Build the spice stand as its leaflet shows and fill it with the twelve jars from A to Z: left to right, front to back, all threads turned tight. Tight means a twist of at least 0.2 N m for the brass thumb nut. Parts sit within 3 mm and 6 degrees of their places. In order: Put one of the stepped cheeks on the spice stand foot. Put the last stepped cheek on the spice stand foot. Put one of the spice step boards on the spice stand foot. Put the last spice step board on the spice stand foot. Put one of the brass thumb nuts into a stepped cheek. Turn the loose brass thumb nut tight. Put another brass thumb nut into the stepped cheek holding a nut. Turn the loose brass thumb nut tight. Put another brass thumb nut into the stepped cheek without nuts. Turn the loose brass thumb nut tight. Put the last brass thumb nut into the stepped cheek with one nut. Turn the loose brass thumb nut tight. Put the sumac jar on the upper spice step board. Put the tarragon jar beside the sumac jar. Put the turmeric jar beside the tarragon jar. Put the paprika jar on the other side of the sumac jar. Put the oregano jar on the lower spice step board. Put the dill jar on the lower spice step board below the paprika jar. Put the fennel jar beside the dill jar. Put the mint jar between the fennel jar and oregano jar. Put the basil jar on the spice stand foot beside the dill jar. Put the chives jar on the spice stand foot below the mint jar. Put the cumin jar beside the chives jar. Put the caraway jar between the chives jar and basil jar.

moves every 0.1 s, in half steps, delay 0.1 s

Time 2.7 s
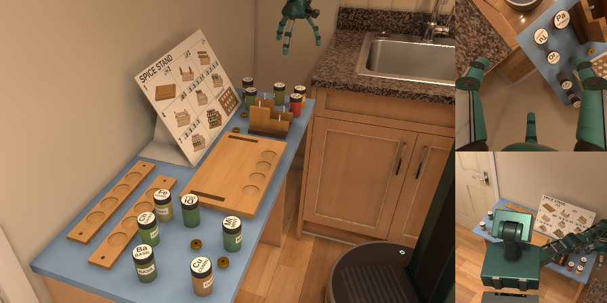C535 R552617582500600500400500495148t500416653i573542653m427542653e577554531

hold
R496500498500498500500t500506500i495497500m505497500
R492502496500494502500t500512500i490494500m510494500
R482506493500486504500t500511500i490494500m510494500
R472512487498480506500t500509500i491495500m509495500
R463514481498472508500t500506500i491495500m509495500
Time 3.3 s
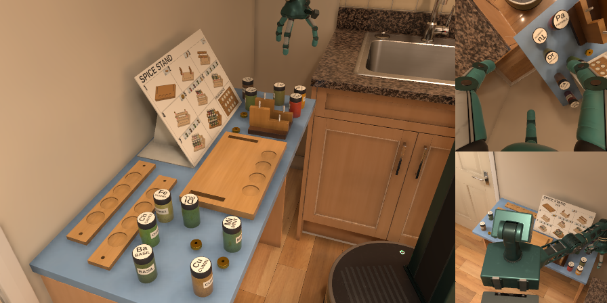C535 R549618582498600500401498488128t500427653i563536653m437536653e576557530

R457516475496468510500t500505500i491495500m509495500
R457518467496464508500t500505500i491495500m509495500
R459516465496462508500t500507500i491495500m509495500
R463516463498462508500t500508500i491495500m509495500
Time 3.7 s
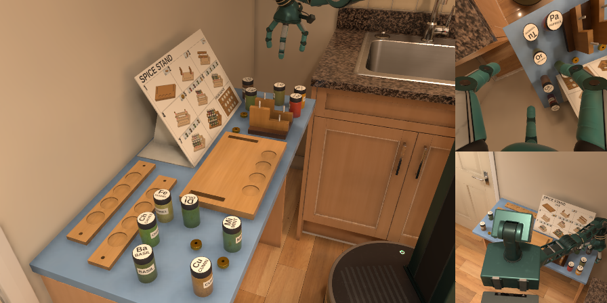C535 R541622576493600496406492466107t500434653i552530653m448530653e575564524

R465514461498464506500t500508500i490494500m510494500
R469512459498462504500t500508500i490494500m510494500
R471512459498462504500t500508500i490494500m510494500
R475512459498462504500t500508500i490494500m510494500
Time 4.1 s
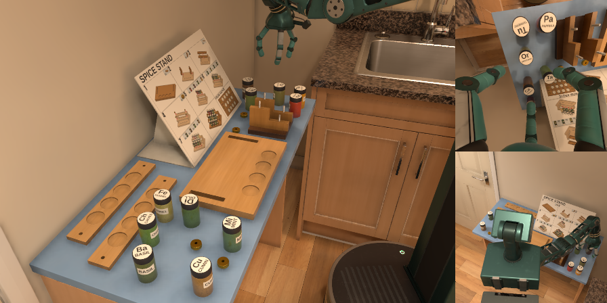C535 R534624569491599493417488445086t500443653i542524653m458524653e574571520

R477510459498462504500t500508500i489494500m511494500
R481510459500462504500t500511500i489494500m511494500
R483510459502464502500t500512500i489493500m511493500
R487508456502464502500t500513500i495497500m505497500
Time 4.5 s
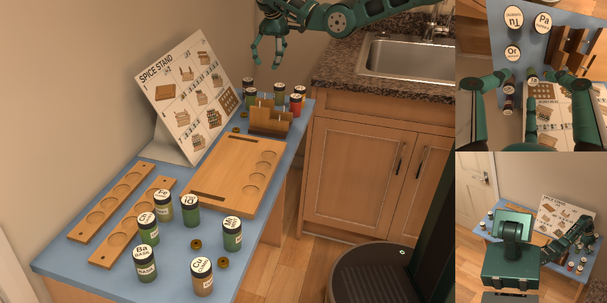C535 R529627560490599489438486423057t500456653i529517653m471517653e575580511

R489506458502462500500t500513499i494497499m506497499
R491506458504462500500t500513499
R493504458504462500500t500504499i493496498m507496498
R497504458504462500500t500511496i482490492m518490492
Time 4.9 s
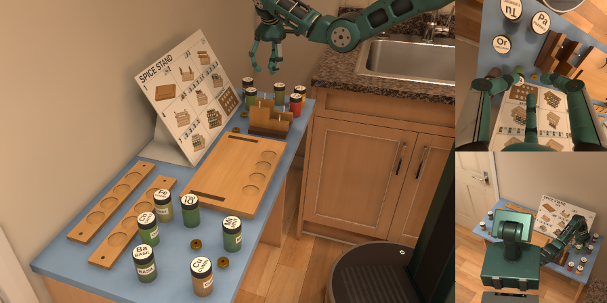C535 R526628551493599490461488409036t500472652i522513652m478513652e576587504

R499504460506464500500t500503500i500500501m500500501
R501502460506464498500t500508498i494496497m506496497
R503500462508462498500t500498502i509505504m491505504
R505500464508464498500
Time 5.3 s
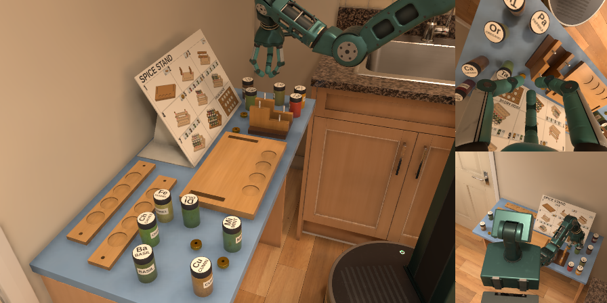C535 R526628544496600492483491402022t500478651i515509650m485509650e578592499

R507500464508466498500
R507500470508470498500
R507502474506474498500
R505508484504482500500
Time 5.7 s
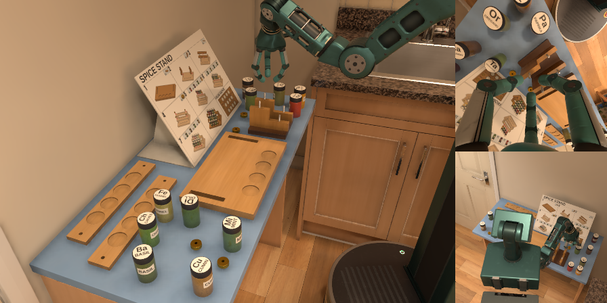C535 R527628536500600498510498400031t500476652i521512652m479512652e583599492

R502512492502490500500
R502512496502496500500
R500506498
R500502500500500500500
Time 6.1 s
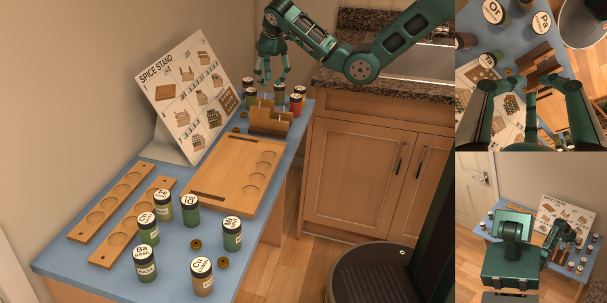C535 R528630535500600500517500401032t500476652i521512652m479512652e585601491

hold
hold
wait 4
R502512500500498500500
R506526500
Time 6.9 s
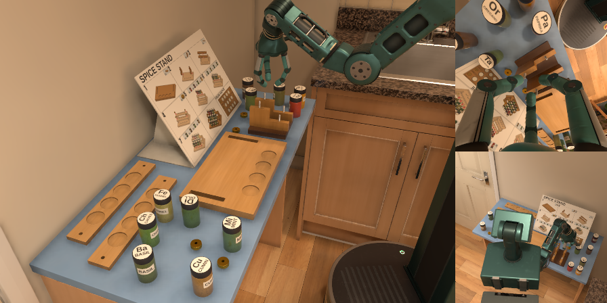C535 R528630535500600500517500401032t500476652i521512652m479512652e585601491

R510548502500496500500
R510562502
R508568500500498500500
R504564500
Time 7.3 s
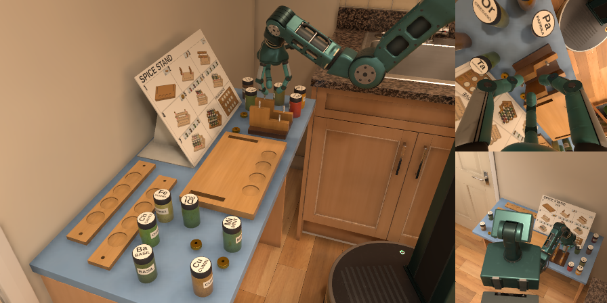C535 R529639535500600500519500402032t500476652i521512652m479512652e588603490

R502548500
R500530500
R500514500
hold
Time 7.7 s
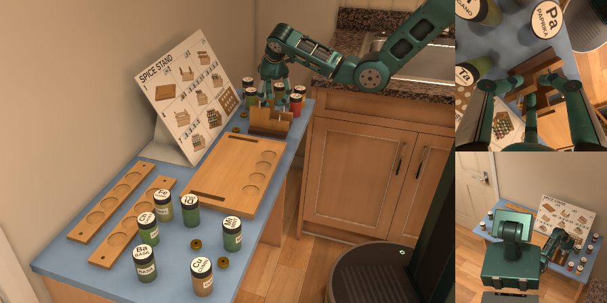C535 R530650535500600500519500402032t500476652i521512653m479512652e591605488

R500500500
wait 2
Rt500504500i496497500m504497500
R500500500500498500500
Rt500504500i495497500m505497500
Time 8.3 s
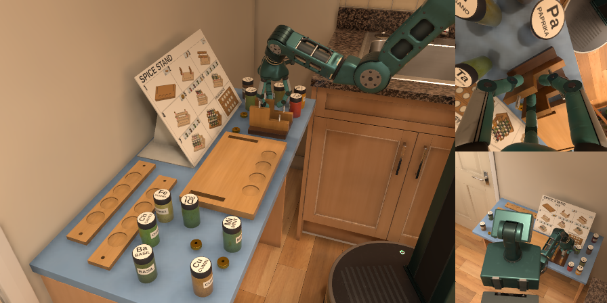C535 R530650535500600500519500402028t500478652i519511653m481511653e591605488

R500500500500500500500t500504500i495497500m505497500
Rt500504500i495497500m505497500
Rt500504501i495497500m505497500
Rt500504501i495497500m505497500
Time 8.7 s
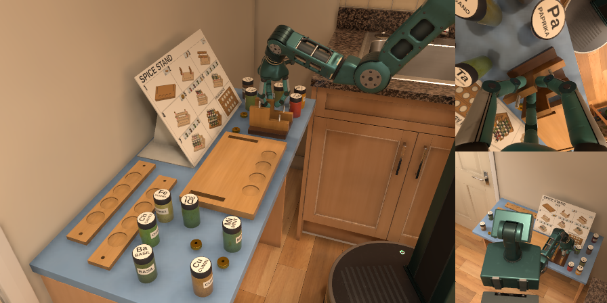C535 R530650535500600500519500402017t500482652i514508653m486508653e591605488

R500498500t500502499i496498498m504498498
R500490500t500507495i489494493m511494493
R500480500t500513492i483490488m518490488
R500458500t500515492i483490489m519489488
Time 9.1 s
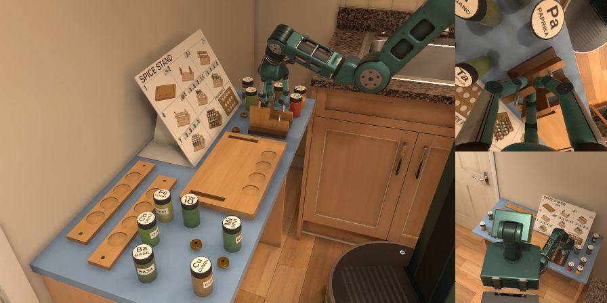C535 R530649535500600500519500402013t500483652i511506652m488507653e591605488

R500436500i486492492
R500414500i490494494
R500402500
R496402496m518488488
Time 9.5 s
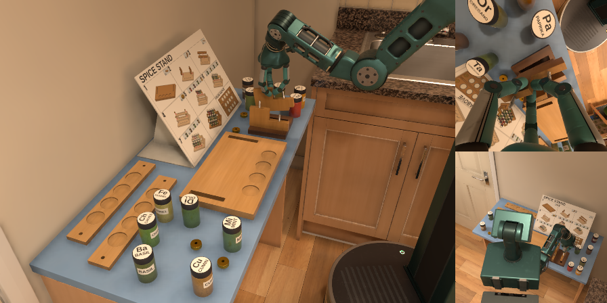C535 R530635535500600500519500402008t500484651i507504650m489507652e587602490

R490412490i491494494m517488488
R475440471500502498500m517488488
R458468447i491495495m517487488
R442498428500504500500m517487488
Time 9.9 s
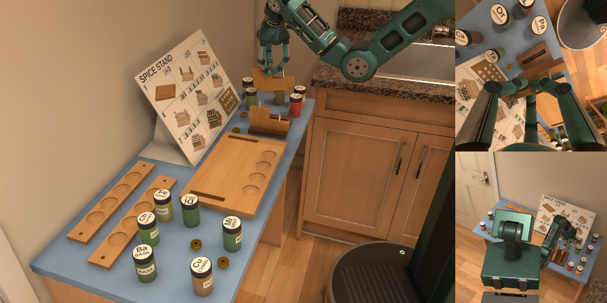C535 R526619531500600500519500402008t500484651i507504650m489507652e579597490

R433518418500504500500i492495495m517487488
R431532416500504500500i492494495m517487488
R433538418500504500500t499515492i492494495m516486488
R440546428t499515492i492494495m516486488
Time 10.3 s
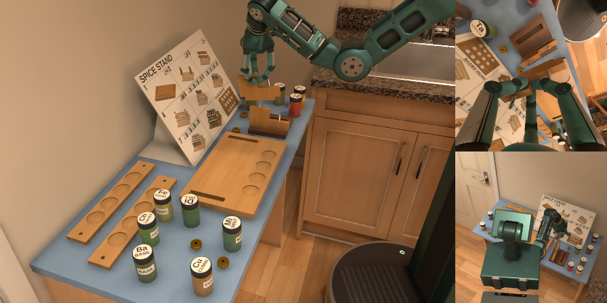C535 R513624515501600500516500401008t500484651i507504650m489507652e572593482

R450554440t499515492i492494495m516486488
R467562457498502502500t499515492i492494495m516485488
R481562477t499515492i492494495m516485487
R492548492t499515492i493495495m516485487
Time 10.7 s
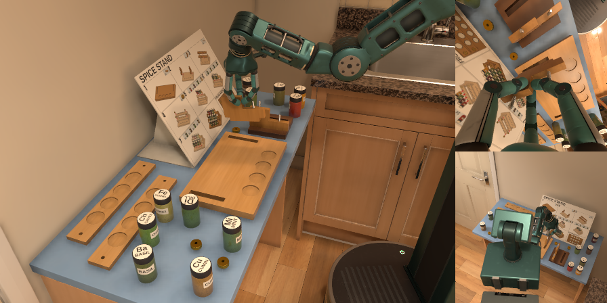C535 R503635504501600500514500401008t500485651i507504650m489507652e570591477

R498530498t499515492i493495495m516484487
R502514500500500500500t499515492i493495496m516484488
Rt499515492i493495496m515484488
Rt499515492i494495496m515484488
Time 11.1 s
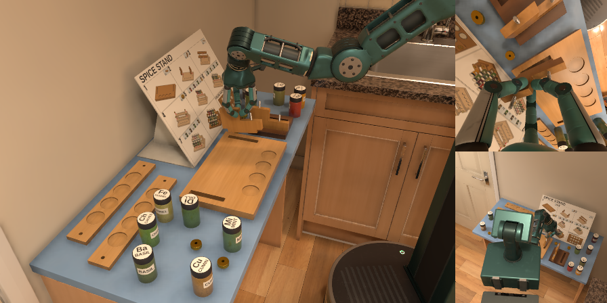C535 R503641503501600500514500401008t500485651i507504650m489507652e570592477

Rt499515492i494495496m515484488
Rt499515492i494495497m515484488
Rt499515492i494495497m515484488
Rt499515492i495495497m515484488
